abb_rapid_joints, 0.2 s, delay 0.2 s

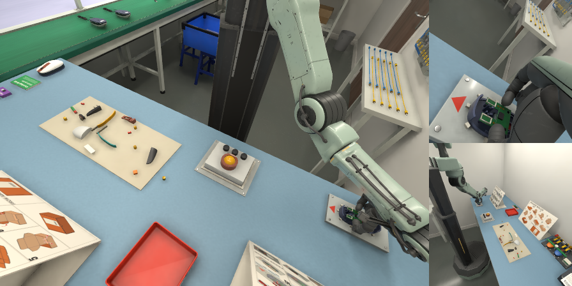R joints -29 43 45 36 -109 -115, 516 364 29, -6 2 -100, -86 50 7, 20, tips 22 29 129, 23 83 131, 8 54 78, -14 51 69. Torso joints 650. Base. Camera 766 -151 621, -64 6 -76, -4 99 11
MoveAbsJ [-29.0,43.5,45.1,36.0,-108.9,-115.1], vmax, fine, tool0;
g_MoveTo 20.0;
Set_thumb [22.4,29.2,128.9];
Set_index [22.6,82.7,130.6];
Set_middle [8.1,53.9,77.6];
Set_ring [-13.9,50.6,69.4];
Set_torso [650.4];
Set_base [0.0,0.0,0.0];

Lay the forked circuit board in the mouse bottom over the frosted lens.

MoveAbsJ [-29.6,42.5,46.9,34.5,-108.4,-114.8], vmax, fine, tool0;
g_MoveTo 4.5;
Set_thumb [22.4,32.4,127.7];
Set_index [23.1,77.9,128.8];
Set_middle [8.1,54.0,77.6];
Set_ring [-13.9,50.6,69.3];
Set_base [0.3,0.0,0.0];
